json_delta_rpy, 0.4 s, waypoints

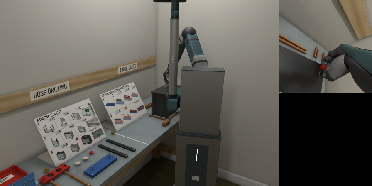R 567 291 235, 14 -18 -97, 68 73 -3, 16, tips 14 31 124, 22 60 125, 4 64 126. Base. Camera -1445 13 798, 92 25 -31, 26 -97 -2

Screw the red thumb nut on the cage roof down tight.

{"arm": {"position": {"x": 3.5, "y": -2.1, "z": 0.5}, "rotation": {"roll": 9.5, "pitch": 7.0, "yaw": -16.7}, "grip": 0.01, "thumb": {"thumb_x": 6.3, "thumb_y": 23.8, "thumb_z": -9.2}, "index": {"index_x": -2.7, "index_y": -13.1, "index_z": -5.1}, "middle": {"middle_x": 0.8, "middle_y": -10.6, "middle_z": -4.4}}}
